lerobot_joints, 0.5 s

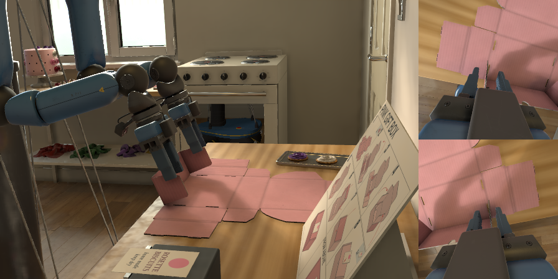R joints -10 -9 114 -3 -84 13, 454 -165 88, 37 0 -93, -5 -100 -2, 34. L joints -28 -5 109 -10 -85 31, 452 67 84, 38 0 -93, 8 -100 3, 42. Torso joints 709. Base. Camera 807 -1195 435, -24 94 -25, 97 24 -4
{"right_j1.pos": -9.7, "right_j2.pos": -9.0, "right_j3.pos": 114.1, "right_j4.pos": -3.4, "right_j5.pos": -84.0, "right_j6.pos": 12.7, "right_grip.pos": 37, "left_j1.pos": -27.6, "left_j2.pos": -4.8, "left_j3.pos": 109.2, "left_j4.pos": -10.3, "left_j5.pos": -84.6, "left_j6.pos": 31.4, "left_grip.pos": 45, "t1.pos": 708.8, "forward.pos": 0.0, "left.pos": 0.0, "turn_left.pos": 0.0}

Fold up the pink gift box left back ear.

{"right_j1.pos": -10.7, "right_j2.pos": 7.1, "right_j3.pos": 101.0, "right_j4.pos": -2.3, "right_j5.pos": -93.3, "right_j6.pos": 10.9, "right_grip.pos": 11, "left_j1.pos": -19.7, "left_j2.pos": 3.0, "left_j3.pos": 107.3, "left_j4.pos": -5.7, "left_j5.pos": -94.7, "left_j6.pos": 20.9, "left_grip.pos": 16, "t1.pos": 708.8, "forward.pos": 0.1, "left.pos": 0.1, "turn_left.pos": 0.0}
